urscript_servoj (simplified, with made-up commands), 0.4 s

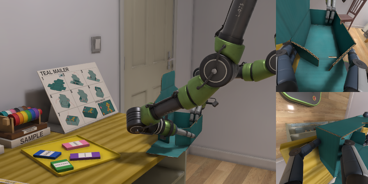R joints -1 0 83 -3 -78 -102, 446 -140 26, -9 58 -81, -22 78 59, 6, tips 0 -11 142, 12 13 145, -12 13 145. L joints 10 10 51 51 -112 -29, 429 73 46, 20 -89 -42, -98 -21 -2, 126, tips 0 79 144, 12 -72 145, -12 -71 146. Torso joints 802. Base. Camera -249 1217 478, 59 -78 -20, -80 -60 1
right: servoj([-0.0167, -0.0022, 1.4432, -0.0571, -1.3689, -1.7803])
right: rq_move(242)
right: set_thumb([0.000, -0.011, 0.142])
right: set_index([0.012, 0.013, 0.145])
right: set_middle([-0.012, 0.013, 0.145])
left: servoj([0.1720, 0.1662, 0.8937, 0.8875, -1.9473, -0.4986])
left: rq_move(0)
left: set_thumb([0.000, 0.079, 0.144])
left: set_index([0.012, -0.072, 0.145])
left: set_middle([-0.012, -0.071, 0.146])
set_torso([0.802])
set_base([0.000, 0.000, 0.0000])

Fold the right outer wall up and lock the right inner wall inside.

right: servoj([-0.0180, 0.0108, 1.3841, -0.0422, -1.3329, -1.7796])
right: rq_move(255)
right: set_thumb([0.000, 0.004, 0.136])
right: set_index([0.012, -0.002, 0.139])
right: set_middle([-0.012, -0.003, 0.139])
left: servoj([0.1700, 0.1689, 0.8906, 0.8916, -1.9470, -0.4915])
left: rq_move(16)
left: set_thumb([0.000, 0.074, 0.146])
left: set_index([0.012, -0.068, 0.147])
left: set_middle([-0.012, -0.068, 0.147])
set_torso([0.800])
set_base([0.000, 0.000, 0.0004])
